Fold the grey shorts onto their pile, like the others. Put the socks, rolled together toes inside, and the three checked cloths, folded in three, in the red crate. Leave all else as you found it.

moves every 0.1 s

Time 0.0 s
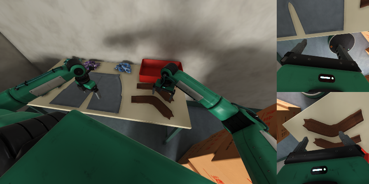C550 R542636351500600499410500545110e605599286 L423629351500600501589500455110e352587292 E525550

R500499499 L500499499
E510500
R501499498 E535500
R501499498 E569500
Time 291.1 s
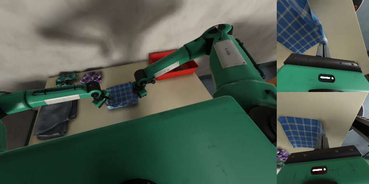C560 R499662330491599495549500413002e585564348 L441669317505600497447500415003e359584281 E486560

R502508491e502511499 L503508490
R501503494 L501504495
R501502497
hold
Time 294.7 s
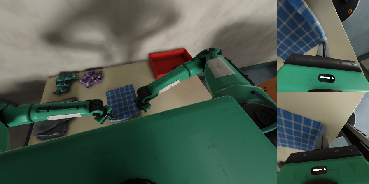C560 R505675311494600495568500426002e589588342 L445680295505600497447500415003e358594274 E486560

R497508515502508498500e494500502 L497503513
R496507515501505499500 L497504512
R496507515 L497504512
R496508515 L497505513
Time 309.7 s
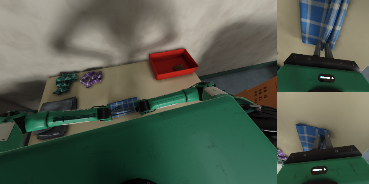C560 R500699321484595526550530419027e598623317 L440699311493595529522530407026e364608271 E486560

R504500492493501496514 L503500491493500498516
R504500493493501496500 L503500491492500498500
R504500493494502496514 L502499491492500498514
R503499492494502496500 L502499492493500498500
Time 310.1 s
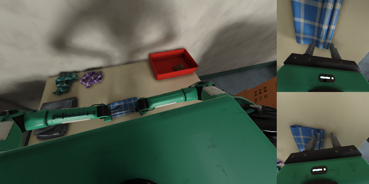C560 R502699318490598516549519415055e596623318 L441699308496598518522518404056e364607272 E486560

R503499493494501496500 L502499492493500498500
R502499495496501497500
L501500497
hold
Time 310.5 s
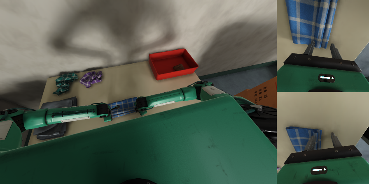C560 R502699316494599510548512413055e595623318 L442699306498599512523512403056e363606272 E486560

hold
L500499499
hold
R501500500
R501501500 L499500500
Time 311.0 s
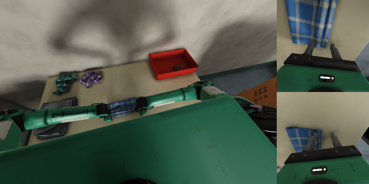C560 R503699316494599510548512413055e595623318 L442699306498599512523512403056e363606272 E486560

hold
hold
R500499500
L501499499
R500499500 L501499500499500500500
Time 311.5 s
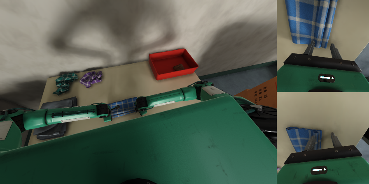C560 R503700316494599510548512413055e595623318 L441699306497599512523512403056e363606272 E486560

R499498502499500500500 L500499501
R498498505497500498500 L499498503497500499500
R497498508495500497500e490495510 L499498505495500499500
R497499507495500497500e490495510 L499499505494500499500
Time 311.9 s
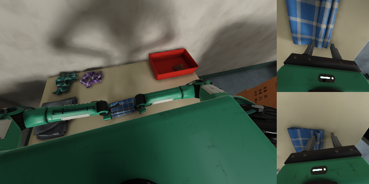C560 R502699319497600505549506413055e593622320 L441698308498600506523506403056e364605274 E486560

R498500505495500497500 L499501503493500498500e503494509
R500504501495500497500 L500503501495500498500
R501508499 L501507499
R501509497 L502508496
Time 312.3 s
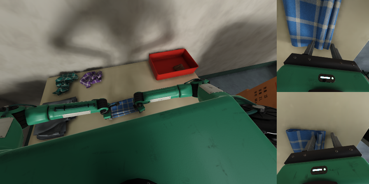C560 R501702320500600500549500413055e591622322 L441701308500600500523500403056e365604276 E486560

R502504493 L502504493
R503500490 L503500489
R504499487 L504499485
R504499485 L504499483
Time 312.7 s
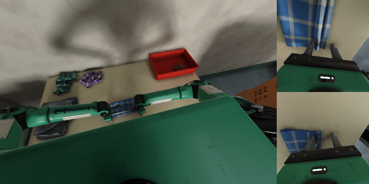C560 R502702315500600500549500413055e591623320 L442702303500600500523500403056e365606274 E486560

R504499484 L504499483
R504498484 L504498483
R504497485 L504497483
R504496487 L504496486
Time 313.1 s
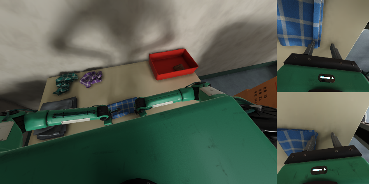C560 R504702309500600500549500413055e593624318 L444701296500600500523500403056e364607272 E486560

R503494490 L503495490
R502492494 L502492493
R501490496e500496505 L501489496
R500488498 L501488498
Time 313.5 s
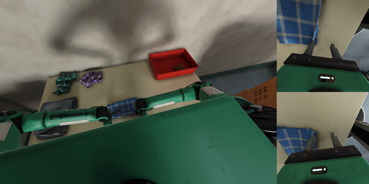C560 R504698307500600500549500413055e594624318 L444697294500600500523500403056e363606271 E486560

R500487499 L501487499
R501488499 L500488499
R501491499 L500491499e499494504
L500495499
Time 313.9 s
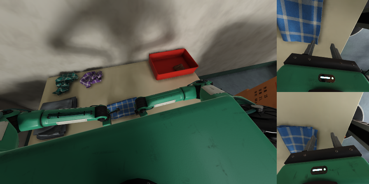C560 R504693307500600500549500413055e594622320 L444693294500600500523500403056e361604271 E486560

hold
hold
R501499499
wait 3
L502499499
hold
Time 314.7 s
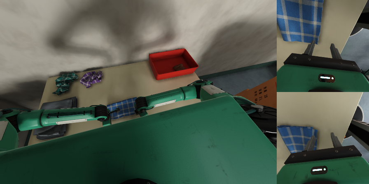C560 R504693307500600500549500413055e594622320 L444693294500600500523500403056e361604271 E486560

hold
hold
R498499503 L500500503
R495499508501501501497 L499500507500500500496
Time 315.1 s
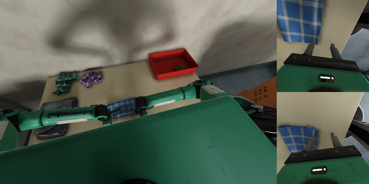C560 R504693308500600500549500413053e594622320 L445693295500600500523500403056e362604272 E486560

R492500514 L499500512501500501500
R490501519502502501496 L499501515502500501496
R489503520503502501500 L499503516502500501500
R490504517503502501500e491499505 L498505515503500500500
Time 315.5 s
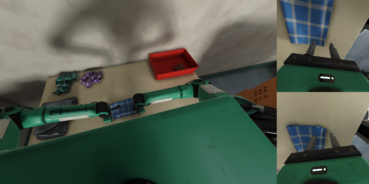C560 R499694316499600503546503411048e591622321 L444694301499600503523503403048e363603274 E486560

R493506511502502501500e494499503 L499507510
R496509505501502501500 L499510505501500501500
R499515501 L500514502501500501500
R500518500 L500517501
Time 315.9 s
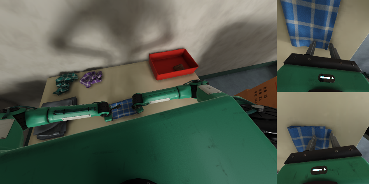C560 R498700318498600504544505410048e589623321 L443700304499600505523505403048e365605274 E486560

R500515500 L500514500
R500509500 L500509500
R500504499
R500501499500500500497 L500500499500500500497
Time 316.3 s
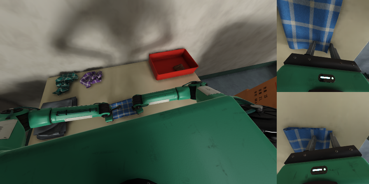C560 R498704319498600504544505410048e588625320 L444703304499600505523505403048e366608274 E486560

R501500499
hold
hold
hold
R500500501501500500492 L500500500500500500491
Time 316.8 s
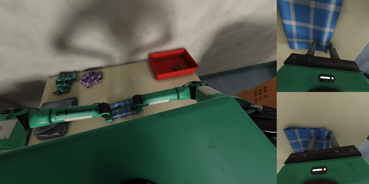C560 R498704319498600504544505410038e588625320 L443703304499600505523505403037e366608274 E486560

R499500502501500500490 L500500502500500500490
R499500503500500500492 L499500503500500500493
R499500503500500500490 L499500503500500500490
R499500503500500501492 L499501503500500500492
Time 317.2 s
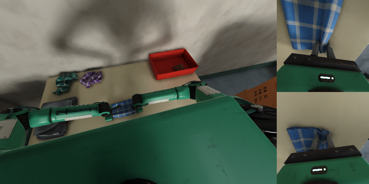C560 R497704320498600504544505410022e588625320 L443703306499600505522505403022e366607275 E486560

R498500503500500501490 L499501503500500500490
R499500503500500500500 L499500503
R499500503500500500492 L499501503500500500492
R499500503 L499501503
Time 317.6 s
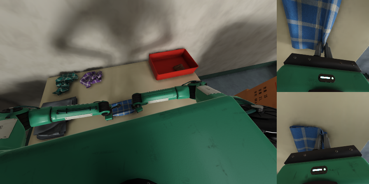C560 R497704322497600504544505410008e587625321 L443703308499600505522505403011e366607275 E486560

R499500503 L499501502500500500494
R499500503 L499501503500500500494
R499501503 L499502503500500500495
R499500502 L499502502
